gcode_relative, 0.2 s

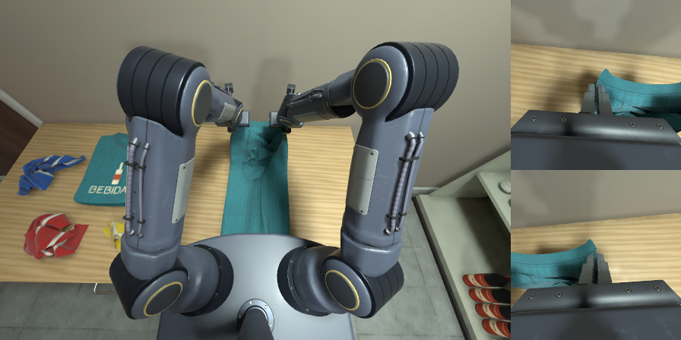R 581 -103 984, 53 -1 -85, -2 -100 0, 5. L 585 74 985, 52 -1 -85, -2 -100 0, 4. Base. Head 0 60. Camera 40 0 1590, 49 0 -87, 0 -100 0

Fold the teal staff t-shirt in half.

T1 G91 G1 X-16.8 Y1.0 Z10.0 A0.1 B-1.7 C0.1 S7.0
T2 G91 G1 X-16.0 Y0.7 Z10.3 A-0.1 B-2.0 C-0.2 S0.0
